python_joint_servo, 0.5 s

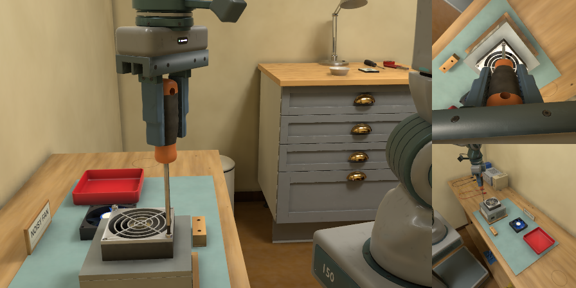R joints 22 -2 15 114 0 66 41, 425 -45 269, 2 -1 -100, 74 67 1, 32. Torso joints 462. Camera 504 438 408, -27 -91 -30, -96 28 0
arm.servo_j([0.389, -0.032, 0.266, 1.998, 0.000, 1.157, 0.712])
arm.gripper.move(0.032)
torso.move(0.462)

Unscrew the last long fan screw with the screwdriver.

arm.servo_j([0.360, -0.029, 0.216, 2.001, 0.012, 1.160, -0.482])
arm.gripper.move(0.022)
